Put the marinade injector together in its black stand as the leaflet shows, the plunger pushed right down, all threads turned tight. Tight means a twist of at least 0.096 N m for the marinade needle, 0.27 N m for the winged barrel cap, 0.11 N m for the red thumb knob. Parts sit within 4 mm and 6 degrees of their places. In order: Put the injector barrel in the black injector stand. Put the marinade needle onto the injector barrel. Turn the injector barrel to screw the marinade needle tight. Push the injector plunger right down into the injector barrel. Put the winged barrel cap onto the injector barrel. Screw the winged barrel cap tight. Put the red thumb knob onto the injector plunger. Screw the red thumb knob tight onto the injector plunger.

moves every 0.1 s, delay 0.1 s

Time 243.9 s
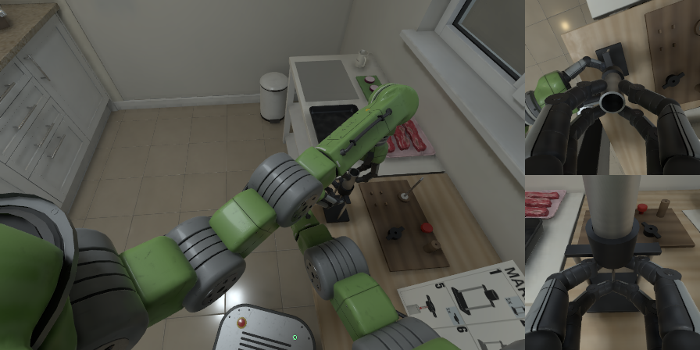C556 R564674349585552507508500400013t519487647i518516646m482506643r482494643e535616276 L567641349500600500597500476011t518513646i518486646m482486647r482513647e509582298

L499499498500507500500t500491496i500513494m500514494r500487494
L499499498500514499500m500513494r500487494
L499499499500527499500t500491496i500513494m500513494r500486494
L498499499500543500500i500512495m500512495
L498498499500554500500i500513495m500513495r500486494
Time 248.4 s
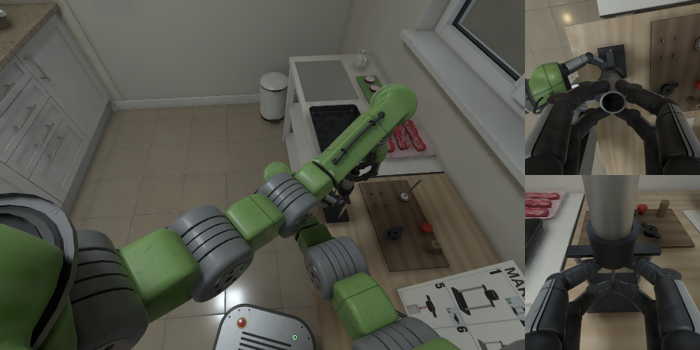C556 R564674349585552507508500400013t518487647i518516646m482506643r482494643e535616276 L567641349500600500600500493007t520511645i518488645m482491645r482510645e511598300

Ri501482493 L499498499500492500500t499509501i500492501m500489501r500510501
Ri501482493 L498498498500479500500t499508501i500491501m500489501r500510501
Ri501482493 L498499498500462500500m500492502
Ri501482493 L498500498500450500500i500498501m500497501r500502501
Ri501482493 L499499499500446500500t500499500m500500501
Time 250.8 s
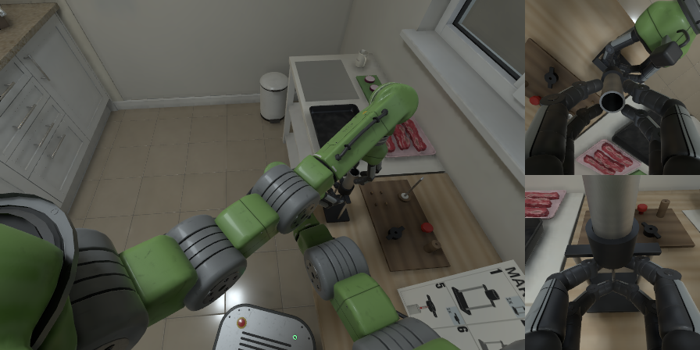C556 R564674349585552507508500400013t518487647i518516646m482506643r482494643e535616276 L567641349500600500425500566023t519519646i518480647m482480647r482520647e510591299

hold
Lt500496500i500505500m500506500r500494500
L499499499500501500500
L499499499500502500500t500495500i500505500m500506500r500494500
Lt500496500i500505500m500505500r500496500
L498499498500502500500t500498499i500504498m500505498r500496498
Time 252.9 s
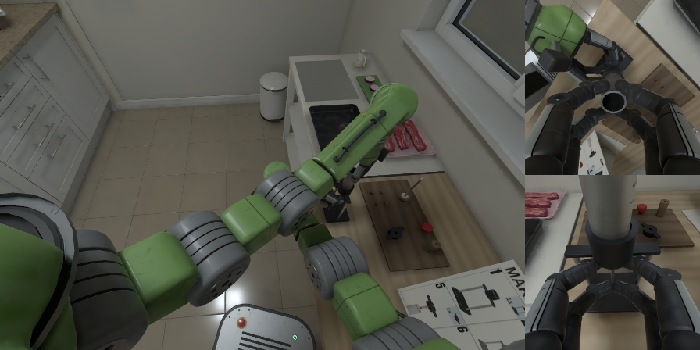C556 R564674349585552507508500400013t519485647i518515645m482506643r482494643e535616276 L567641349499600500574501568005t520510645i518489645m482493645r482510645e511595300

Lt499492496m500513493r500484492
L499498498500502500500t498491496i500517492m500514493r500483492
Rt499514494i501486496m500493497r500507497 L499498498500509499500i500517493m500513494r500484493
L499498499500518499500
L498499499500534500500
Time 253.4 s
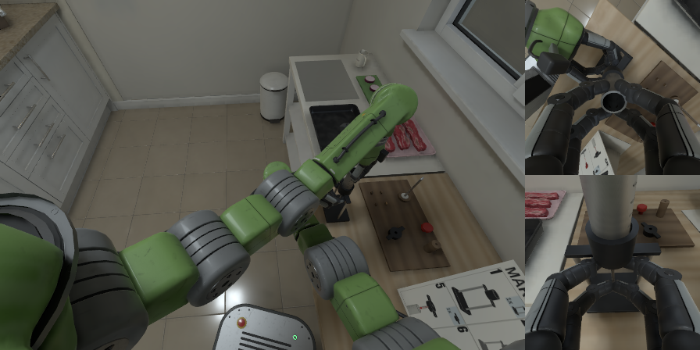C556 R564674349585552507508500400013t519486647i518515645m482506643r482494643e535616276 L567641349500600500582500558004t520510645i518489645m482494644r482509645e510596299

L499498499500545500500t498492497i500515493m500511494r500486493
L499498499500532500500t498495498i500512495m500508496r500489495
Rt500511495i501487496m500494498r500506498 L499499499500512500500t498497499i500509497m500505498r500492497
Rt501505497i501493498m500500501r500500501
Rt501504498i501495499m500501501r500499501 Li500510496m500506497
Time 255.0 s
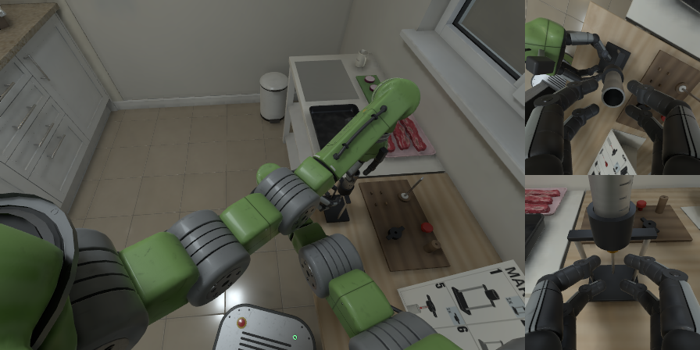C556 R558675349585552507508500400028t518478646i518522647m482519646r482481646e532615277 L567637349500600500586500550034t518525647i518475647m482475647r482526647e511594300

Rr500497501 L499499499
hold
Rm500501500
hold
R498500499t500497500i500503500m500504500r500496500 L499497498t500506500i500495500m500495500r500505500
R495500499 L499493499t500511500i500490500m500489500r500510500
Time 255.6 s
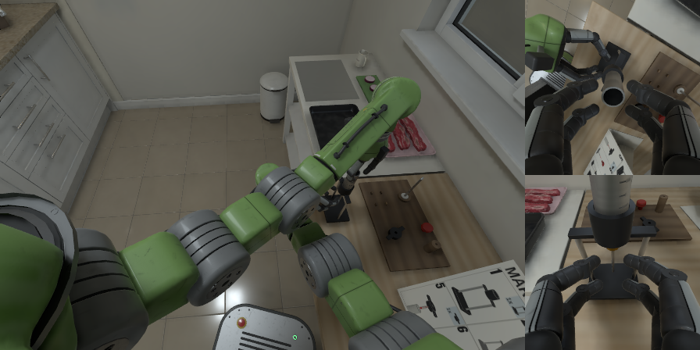C556 R558675349585552507508500400028t518478646i518522647m482522646r482478647e532615277 L567637349500600500586500551036t518526647i518474647m482474647r482526647e511594300

R487501497500499500500i500503500 L498489499500493500500t500515500i500485500m500485500r500515500
R478501494500498500500e495498501 L498487500500482500500e502495503
R474498489500496500500e490499493 L496488501500469500500e501495504
R477492484500494499500 L495490503500457500500
R485488481500493499500 L495491503500450500500
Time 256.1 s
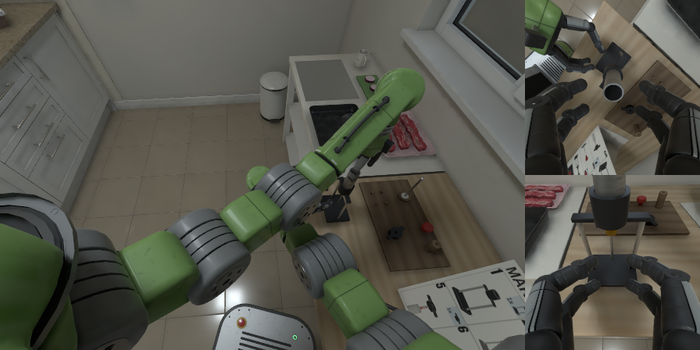C556 R549675346585552511513500401033t518475646i518525647m482524646r482475647e528615273 L567632350500600500565500576065t518541647i518460647m482460647r482540647e511591300

R493486480500493500500 L494494503500449500500
R499483481500493500500 L494493504500449500500
R503482482500493499500 L494495505500448500500
R506482484500493499500 L493494506500448500500
R509481484499494500500 L492495506500447500500
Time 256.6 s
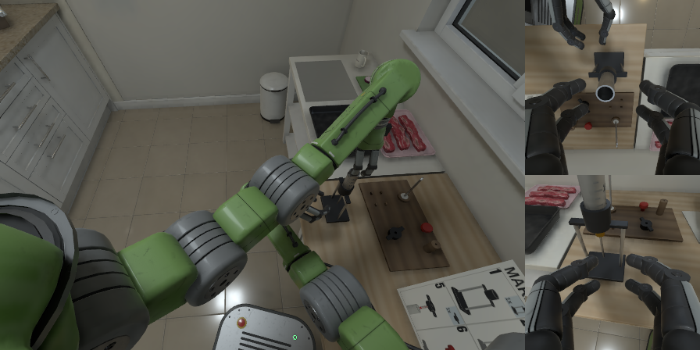C556 R547667337582552523527500404033t518475646i518525647m482525646r482475647e535618257 L564629353501600500476500597066t518541647i518459647m482459647r482541647e509585302

R512480485499494501500e509500487 L491495506500447500500e496491504
R515480486500494501500 L490496505499448501500
R519479487500494501500 L490496506499448500500
R523478487499495501500 L490497506499447500500
R527478490499495502500 L489499505499447500500
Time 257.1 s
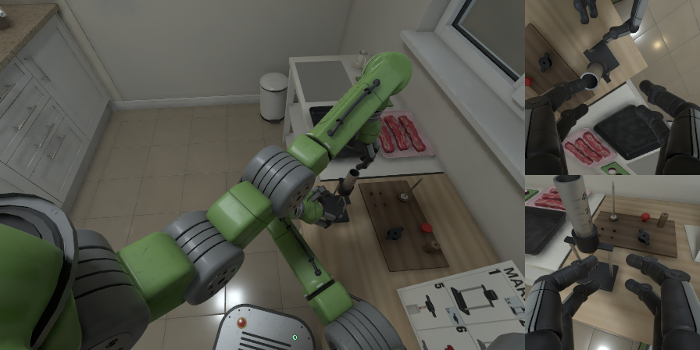C556 R555657330578554532538500407033t518475646i518525647m482525646r482475647e545617242 L559628357500600499406500535066t518541647i518459647m482459647r482541647e506580303

R531478493499494503500e509499487 L487501504498448500500e493493504
R534479496498495504500 L486505504496448500500e491501505
R538480499498495505500e506500489 L486508502494448498500e488506505
R539483503497495505500e505498490 L487512499493450495500e483515501
R539485506497496506500e502497497 L487517495491451492500e477522496
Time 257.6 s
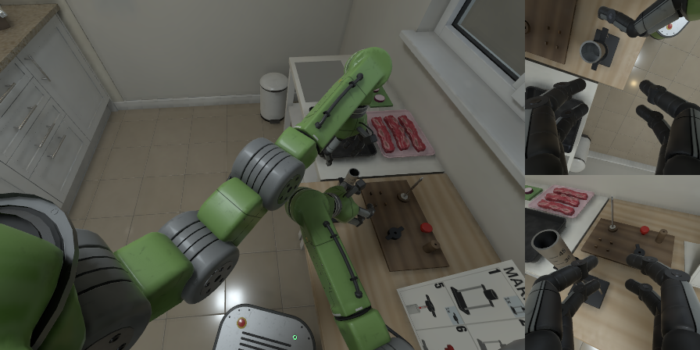C556 R575645329568563537547500412033t518475646i518525647m482525646r482475647e551616232 L553631359507600493423501436066t518541647i518459647m482459647r482541647e499581304

R538488509497497506500e501498505 L488520492490457489500
R539491511497497506500e501501514 L490521490490464485500
R538495514496497507500e503502521 L493519490492472483500e482520492
R538497516496497507500e502500515 L496518490493478481500e470531480
R538500518496498507500e509495530 L497516490495483478500e482524488
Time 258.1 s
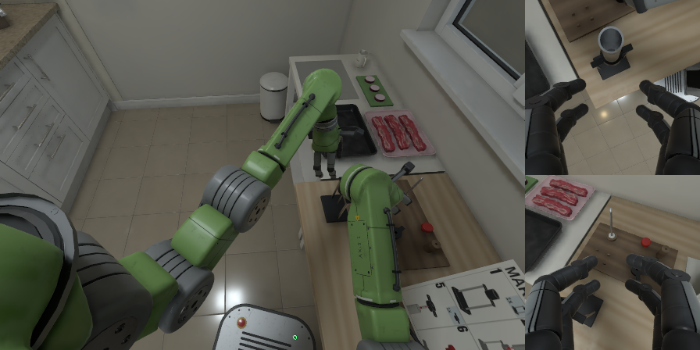C556 R594642335559573536552500415033t518475646i518525647m482525646r482475647e552615239 L550640355535593490471500404066t518541647i518459647m482459647r482541647e484595296

R536503518495499508500 L497516489495486476500
R533504518496499508500 L499513491497488474500
R530508517496499507500 L499515491497489471500
R527510517496499506500 L500512492498491468500
R525512517497499506500 L500512492499493466500
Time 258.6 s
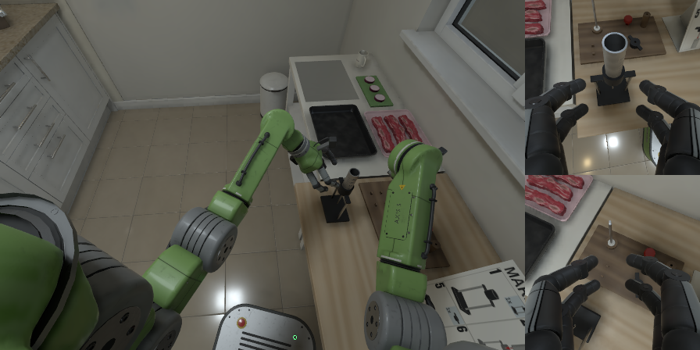C556 R612645345548583531554500416033t518475646i518525647m482525646r482475647e560612256 L551647350575566497496500400066t518541647i518459647m482459647r482541647e469612281

R524515517497499505500 L500511493500494465500
R524519517497499505500 L501510494501495465500
R521522515498499504500 L503508496501497468500
R517524512499500503500 L504506497501498472500
R511521509 L505504498502498480500
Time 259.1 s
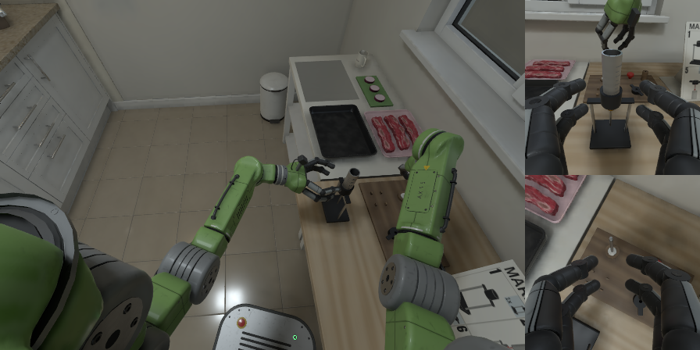C556 R624655353540588526555500417033t518475646i518525647m482525646r482475647e569610268 L553650348599513505505499400066t518541647i518459647m482459647r482541647e464625275

R505513504500500501500 L507502498501499490500
R501505500 L507500498
R499501499
L501499499
R499500500
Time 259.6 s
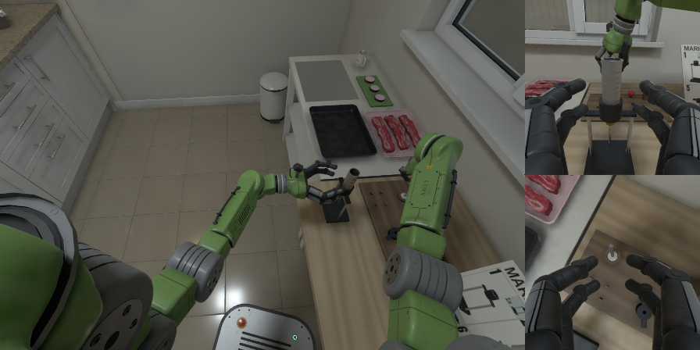C556 R627660355538589526555501417033t518475646i518525647m482525646r482475647e570610269 L555651348600500506506500400066t518541647i518459647m482459647r482541647e465627276

hold
hold
hold
R505510502t500505500i500495500m500496500r500505500
R510520506
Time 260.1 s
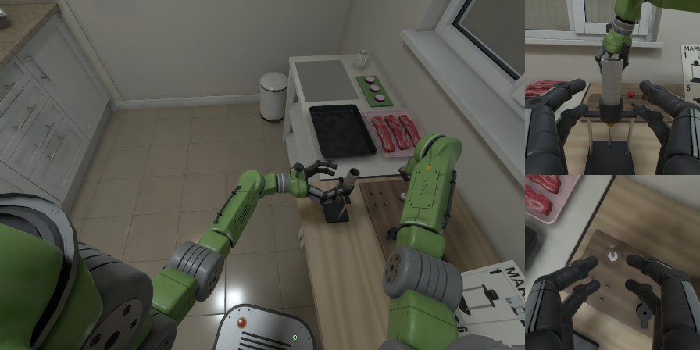C556 R627660356539588526555501417033t518475646i518525647m482525646r482475647e570610270 L556651348600500506506500400066t518541647i518459647m482459647r482541647e465627276

R510522506t500505500i500495500m500496500r500505500
R508518505t500505500i500495500m500496500r500505500
R505511502t500505500i500495500m500496500r500505500
R502504500t500505500i500495500m500496500r500505500
Rt500505500i500495500m500496500r500505500
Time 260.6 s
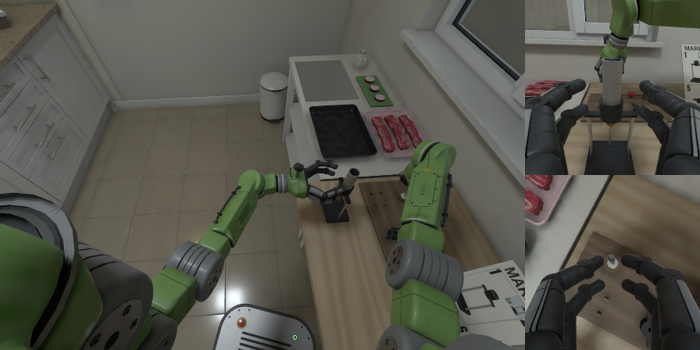C556 R631670358538589526555501417015t518485646i518516647m482518646r482484647e573611273 L555651348600500506506500400066t518541647i518459647m482459647r482541647e465627276

Rt500505500i500495500m500496500r500505500
Rt501505500i500495500m500496500r500505500
Rt501505500i500495500m500496500r500505500
Rt500505500i500495500m500496500r500505500
Rt500499500i500500499m500496501r500505500
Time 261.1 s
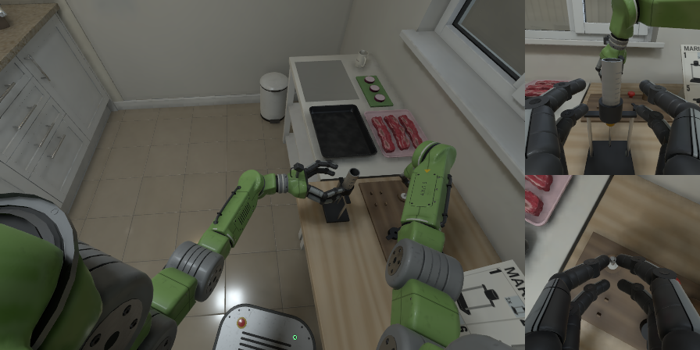C556 R632670359538589526555501417005t519491647i518511648m482512646r482491647e573612273 L556651348600500506506500400066t518541647i518459647m482459647r482541647e465627276

Ri500500499m500496500r500505500
Rm500495500
Rm500494500
R499499499500500499500t500505498i500495498m500496498r500505497e501498501 Le499507499
Rt500508497i500490496m500492495r500509495e500499501 Le500506499
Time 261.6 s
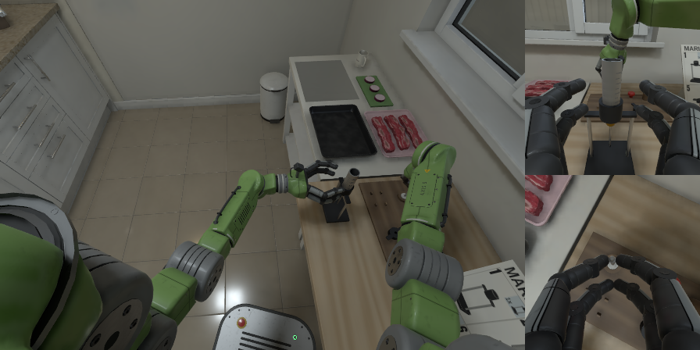C556 R632670358539588526555501417007t519489647i518512647m482508647r482494647e573611273 L556651348600500506506500400066t518541647i518459647m482459647r482541647e465627276

hold
Rm500492497
hold
hold
R500494499 L511500500t500494500i500506500m500506500r500494500
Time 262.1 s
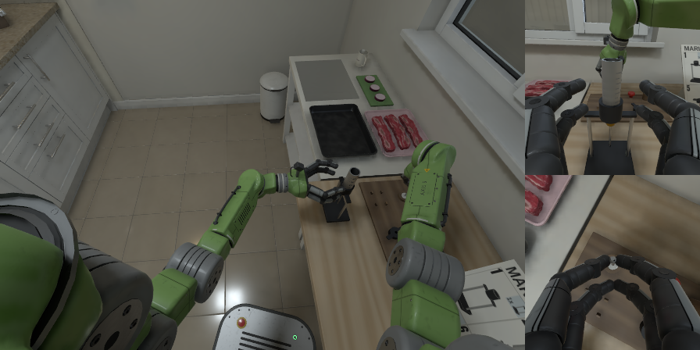C556 R631669358539588526555500417003t519491646i518511646m482507646r482496646e572611273 L556650348600500506506500400066t518541647i518459647m482459647r482541647e465627276

R499488500 L522500502t500489500i500511500m500511500r500489500
R497477502501499499500 L524500502501500500500t500488500i500512500m500512500r500488500
R493467506502498497500 L519500501t500487500i500512500m500512500r500488500
R480460516505495493500 L511500499t500488500i500512500m500512500r500488500
R465457526508492489500 L504499498t500497499i500504499m500504499r500496499
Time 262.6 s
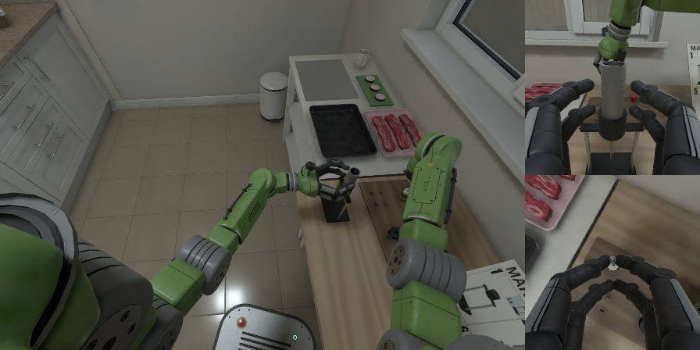C556 R628656362542585531558501419003t519491646i518511646m482507646r482495646e569608272 L566650349600500506506500400033t518523647i518474647m482475647r482526647e469626280

R453457525509491488500 Lt500493497i500511497m500511497r500489497
R448457520508490490500 Lt500489496i500516495m500516495r500485495
R446458509506490493500 Lt500486495i500519493m500520493r500481493
R446457500504491496500 Lt500487496i500518494m500518494r500482494
R448457490501492499500
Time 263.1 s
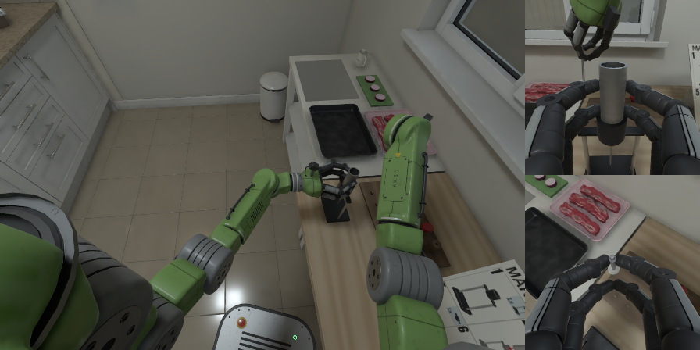C556 R602633370548573549571500430003t519491646i518511646m482507646r482495646e558609266 L566650349600500506506500400026t518521646i518478646m482479646r482521645e470626280

R449458482498493502500
R451459474495492504500
R453460469493492506500
R456463464490491507500
R459468461489489508500
